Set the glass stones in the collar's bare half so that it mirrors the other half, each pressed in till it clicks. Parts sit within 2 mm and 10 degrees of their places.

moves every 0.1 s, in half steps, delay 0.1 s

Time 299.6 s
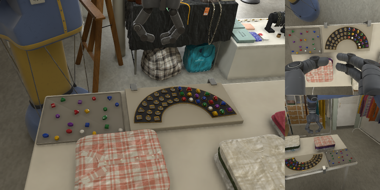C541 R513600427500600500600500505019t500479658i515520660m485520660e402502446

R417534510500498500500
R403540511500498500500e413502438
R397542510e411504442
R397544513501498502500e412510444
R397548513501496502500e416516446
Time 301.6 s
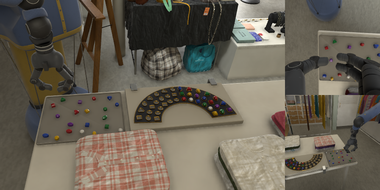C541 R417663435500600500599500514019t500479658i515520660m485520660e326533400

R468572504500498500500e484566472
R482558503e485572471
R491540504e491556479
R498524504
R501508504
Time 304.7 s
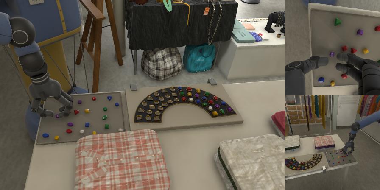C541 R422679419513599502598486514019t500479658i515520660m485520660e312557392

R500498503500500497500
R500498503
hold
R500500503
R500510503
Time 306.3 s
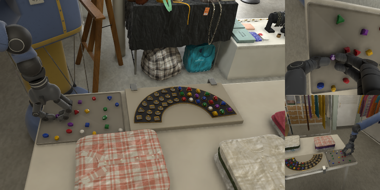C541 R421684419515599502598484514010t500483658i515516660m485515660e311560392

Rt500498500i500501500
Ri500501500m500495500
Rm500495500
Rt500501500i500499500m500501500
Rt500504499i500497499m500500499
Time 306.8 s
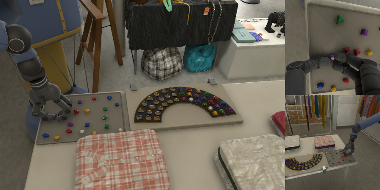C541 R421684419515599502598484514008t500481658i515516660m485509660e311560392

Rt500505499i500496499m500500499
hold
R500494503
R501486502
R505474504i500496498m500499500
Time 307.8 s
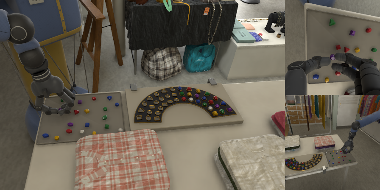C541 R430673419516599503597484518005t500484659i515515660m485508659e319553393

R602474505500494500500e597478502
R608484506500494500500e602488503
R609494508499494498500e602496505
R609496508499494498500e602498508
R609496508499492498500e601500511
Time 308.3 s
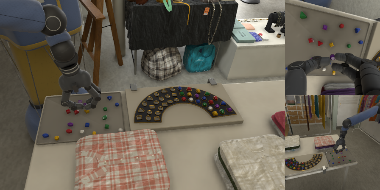C541 R457669421515599504596485524005t500484659i515515660m485508659e347548395

R608496506499492498500e599504515
R608498506499494498500e599506518
R608498506499494498500e597508522
R609496508499494498500e597508525
R609496508499494498500e597510529
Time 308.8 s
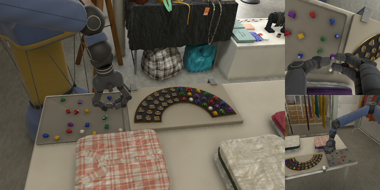C541 R485669422514599505594485530005t500484659i515515660m485508659e374548401

R603496507499492498500e591510531
R596500507499492498500e585512533
R584504504499494498500
R566508505499494498500
R545514503499494498500
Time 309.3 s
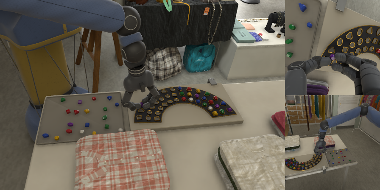C541 R510669423514599506592485536005t500484659i515515660m485508659e395550410

R525516503
R510510503499498498500
R501502502
hold
R500498503499500498500
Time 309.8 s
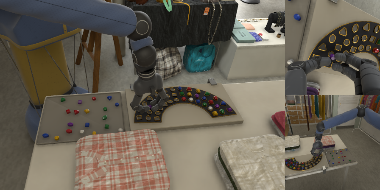C541 R515672424514599506591485538005t500484659i515515660m485508659e399553411

hold
hold
R500512500500508500500
R500526497500514500500
R499528498
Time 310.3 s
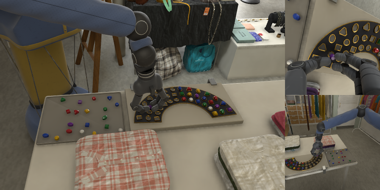C541 R515674424515599505592484535005t500484659i515515660m485508659e399555410

R498516501500504500500
R500506503
R500502503
R500502503
hold
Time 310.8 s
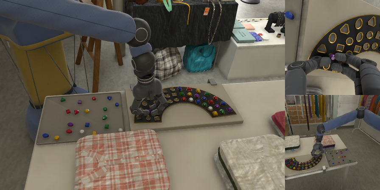C541 R515678423515599505593484532005t500484658i515515660m485508659e399557409

hold
R501498502500500503500t500502499i500498499
R502494503498500507500t500500501i500499500
R504482505493500518500t500498500i500502500m500502500e557478542
R505470506489500526500t500497500i500503500m500503500e581466564
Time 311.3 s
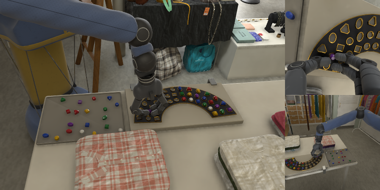C541 R515678423511599504594488532006t500484659i515515660m485508659e404555413

R505472506493500520500m500507500e564476552
R501486504i500501500m500507501
Rm500506501
hold
Rt500506500i500495500m500496501
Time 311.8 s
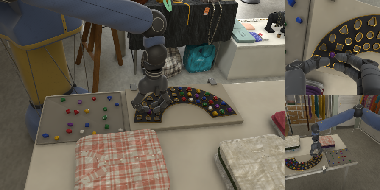C541 R515674423500600501595500532013t500481658i515518660m485516660e411551419

hold
R501500504i500495500m500495500
R500502503t500504500i500494500m500494500
R498502501t500503500i500495500m500495500
R498500501t500503500i500494500
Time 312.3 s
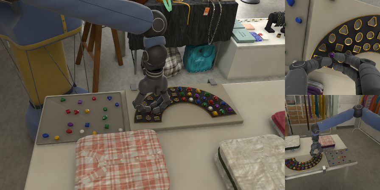C541 R515675423500600500595500532000t500488659i515511661m485510660e411551419

R500500503t500504500
R500502503t500502499i500498499m500498499
R500502503t500505497i500496497m500495497
R500502503t500507495i500494496m500493496
R500502503t500507495i500493496m500493496
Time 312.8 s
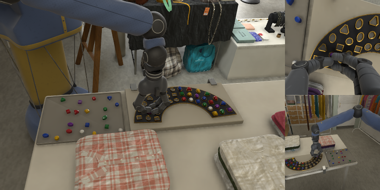C541 R515676423500600500595500532000t500492657i515506659m485505659e411552419

R500506503t500503499i500497499m500497499
R500510503t500499501i500501501m500501501
R500516503
R500524503t500501500i500499500m500499499
R498532501t500505498i500496499m500495497
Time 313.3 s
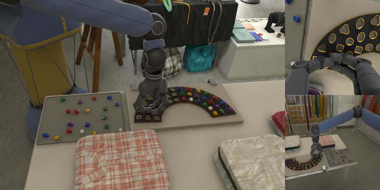C541 R515677423500600500595500532000t500493656i515504657m485505659e412553419

R498538501t500506498i500495499m500494497
R498538501498500501500
R498534501
R498518501
R498498501
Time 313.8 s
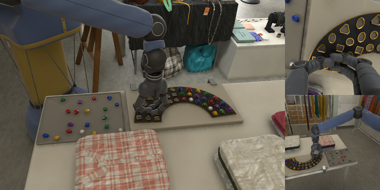C541 R515677423500600500595500532000t500493654i515504655m485503658e413554419

R498482501e494486502
R496468501
R493458500t500504498i500497499m500497498
R492462499t500503499i500498499m500498498
R494478499
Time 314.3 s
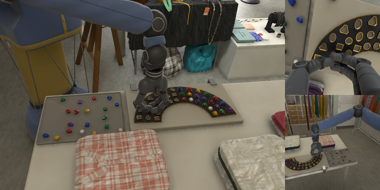C541 R515672423500600500595500532000t500493656i515504658m485504659e410549419

Rm500497498
Ri500497499
hold
Rt500502499i500498499m500498499
Rt500499501i500500501m500500499
R496496501t500498501i500501501m500501500
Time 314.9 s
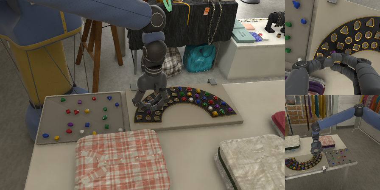C541 R514670423500600500595500532000t500493657i515505659m485505659e410549419

R484490492500502500500t500494501i500506501m500506500
R470484480500504500500t500489502i500512501m500511501
R455486467500506500500t500487502i500514500m500514500e459494476
R443494458500506500500t500490501m500511501e450496470
R430502448500506500500i500506500e439502463
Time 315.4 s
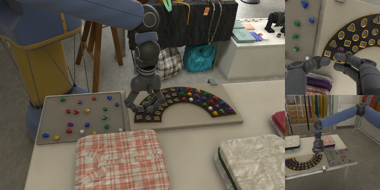C541 R505668416500600500596500529015t500480659i515517660m485518660e401546414

R422512444500508500500e434508460
R426522446500508500500m500501500
R439530456500508500500
R457536470501508502500
R471534482498506501500
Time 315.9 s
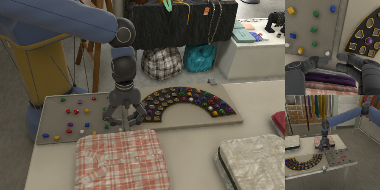C541 R489675403500600501597499522020t500478659i515520660m485520660e386550405

R486526491498504501500
R493516498500504500500
hold
R500500503
hold
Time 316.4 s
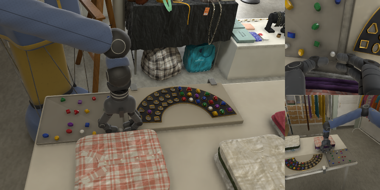C541 R486679401500600500598500519020t500478659i515520660m485520660e384553403

hold
R501508504498502501500
R500518507498506501500e510514500
R500520507e507514500
R500510503
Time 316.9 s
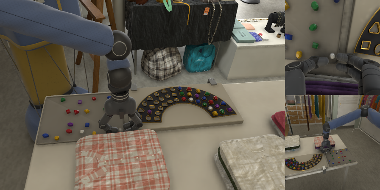C541 R487682402500600500599500517019t500478659i515518659m485520660e385554403

R498510504i500502502
hold
Ri500503503
hold
R498506504i500504504
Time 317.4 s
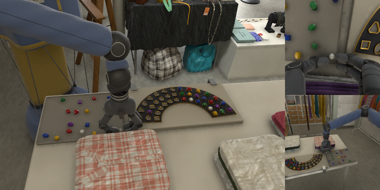C541 R487682402501600500599499517019t500478659i515518658m485520660e384555403

R497500502498500501500
R497492502500500497500
R497488502500500487500i500504504
R498484504501500479500
R497484502503500475500i500499499
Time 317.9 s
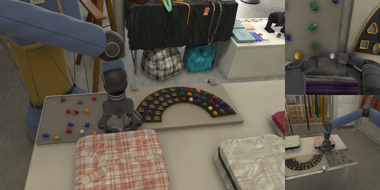C541 R486681402510600501598490516021t500478659i515523663m485520660e376555399

R497486502505500476500i500498498
hold
R500496503501500494500i500499499
R502498503i500499499
hold
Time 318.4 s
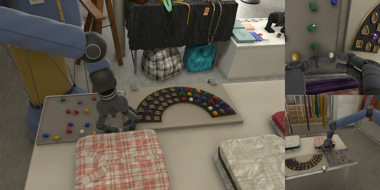C541 R486679402520598503596479516020t500478659i515521661m485520660e366558395

hold
hold
R500510503
R498520501e506512498
R500520500
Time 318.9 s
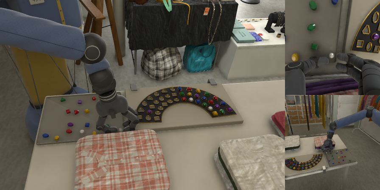C541 R486682402520598503596479516020t500478659i515520660m485520660e366559395

R500510500
R500504503
R500500503
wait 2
Rt500505500i500495500m500495500
hold
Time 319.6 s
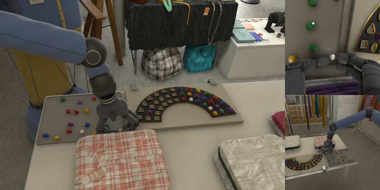C541 R486683402520598503597479516019t500479658i515520660m485520660e367559395

Ri500495500m500495500
Rt500503500i500495500m500495500
Rt500503500i500495500m500495500
Rt500503500i500495500m500495500
Rt500499500i500500499m500495500
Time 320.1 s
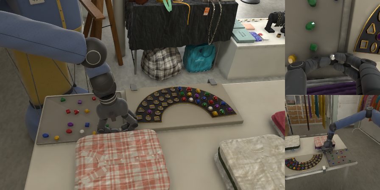C541 R486683402520598503597479516008t500483659i515514661m485512660e367559395

Ri500500499m500495500
Rt500502498i500497498m500500499
Rt500504499i500496499m500500499
R498494501
R500488503
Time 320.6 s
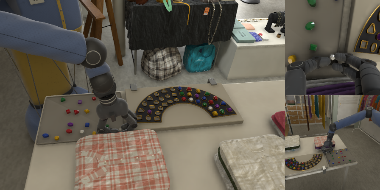C541 R486683402520598503596479516006t500483659i515515661m485509659e367559395

R504476505500498500500t500503498
R510462507500494500500i500495498
R522452513500490500500
R541450524500490500500e536474518
R558452534500490500500
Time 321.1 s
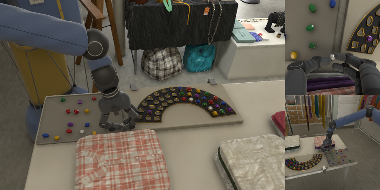C541 R491674404521598505595479522006t500483659i515514661m485509659e370555397

R575460543500490500500
R582472546498490501500
R586482550498490501500e587498535
R582492548500490500500e582502536
R577502545499492498500e575510533
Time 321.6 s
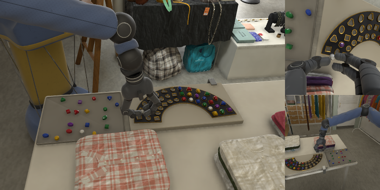C541 R511668416519598507593480530006t500483659i515514661m485509659e390551406

R565512536499492498500e567518529
R553518530499490498500e555522523
R533520520500490500500e539522515
R517518512e519520505
R506512505500496497500e507514500
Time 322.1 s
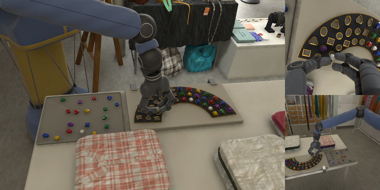C541 R523673422518598508591480537006t500483659i515514661m485509659e402555412

hold
hold
hold
hold
R500504503500504500500
R500512503500508500500
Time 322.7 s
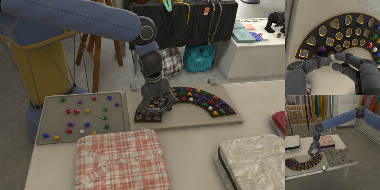C541 R524674422520598508590479538006t500483659i515514661m485509659e402556411

R500514503
R500510503
R500508503
R500506503
hold
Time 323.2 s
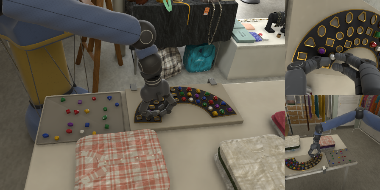C541 R523678422520598508591479535006t500483659i515515661m485509659e402558411

hold
R500498503498500504500t500502499i500498499
R501494504496500508500t500500501i500499500
R504486505494500515500t500498500i500502500m500502500
R504478505493500520500t500497500i500503500m500503500
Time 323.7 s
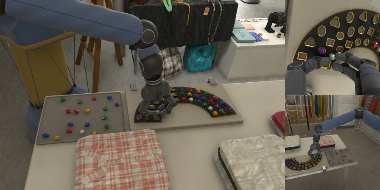C541 R523677422516599506592483535006t500483659i515514661m485509659e407556414

R504478505490500523500t500496499i500504500m500504500
R504482502491500522500t500499500m500506501
R502490503494500515500i500501499
hold
R498496501t500501500i500499499m500502500
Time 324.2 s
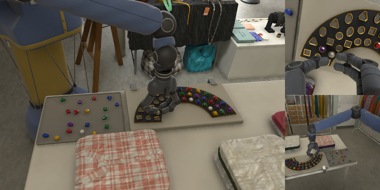C541 R524674422500600500593500536014t500481659i515518661m485515660e419552425

hold
hold
hold
R500500503t500505500i500495500m500495500
hold
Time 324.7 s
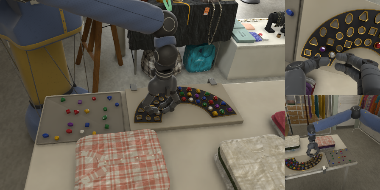C541 R524674422500600500593500536013t500481659i515517660m485517660e419552425

R500500503t500505500i500495500m500495500
R501500502t500504500i500495500m500495500
R501502502t500504500i500495500m500495500
R500502503i500495500m500495500
R500502503t500504500
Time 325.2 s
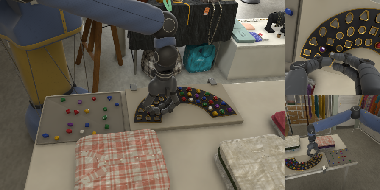C541 R524675422500600500593500536000t500488659i515510660m485509660e419553425

R500500503t500502499i500498499m500498499
R500502503t500505497i500496498m500496498
R500504503t500507495i500493496m500493496
R500506503t500508495
R500510503t500505497i500495498m500496498
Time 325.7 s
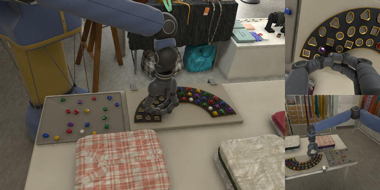C541 R524676422500600500593500536000t500493657i515505659m485505659e419554425

R500514503t500501500i500499500m500499500
R500522503t500503499i500498500m500497499e510516503
R500532503t500506498i500495499m500495498
R498538504t500506498
R500538503i500496500
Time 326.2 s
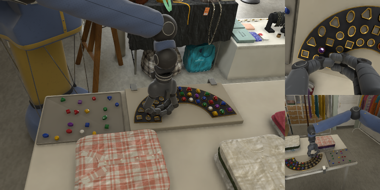C541 R524677422500600500593500536000t500493655i515504656m485504658e420555425

R498534501m500496498
R498518501
R497498502
R497482502
R497468502
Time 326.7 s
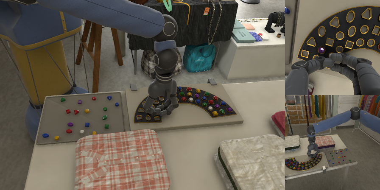C541 R524677422500600500593500536000t500494656i515504657m485504658e420554425

R494458505t500504498i500497499m500497498
R490462507t500503499i500498499m500498499
R494476505
Re504496505
hold
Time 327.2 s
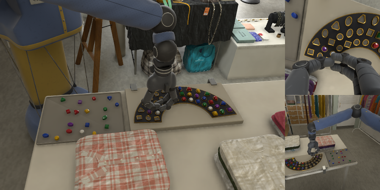C541 R523670423500600500593500536000t500494657i515505659m485504659e417550425

hold
Rt500501500i500499500m500499499
Rt500499501i500501501m500501500
R497496502t500498501
R486492505500498500500t500496501i500504501m500504501
R473486508500494500500t500491501i500509501m500509501
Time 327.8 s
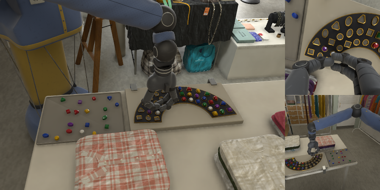C541 R522670423500600500593500536000t500492658i515506660m485506660e416549424

R453486511500490500500t500487502i500514500m500513500
R436490511500488500500t500489500i500512500m500512500
R420494513500486500500
R408496517500486500500e429480463
R402498519501484502500e428480464
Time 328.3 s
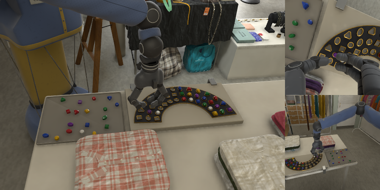C541 R507668425501600499589500545018t500479659i515520660m485520660e401543416

R402498519501484502500e426484466
R403502518501486502500e429492466
R405508517501486502500e431496469
R412518516501486502500e438504472
R422528516501486502500e451512475
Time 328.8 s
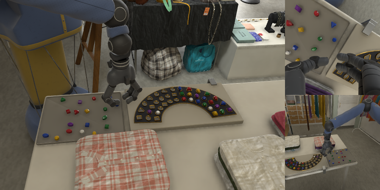C541 R481669429501600499582499557020t500478658i515520660m485520660e381539407

R440534513501484502500
R462536509501486502500
R479530506501488502500
R491520504501492502500
R497508502500494500500
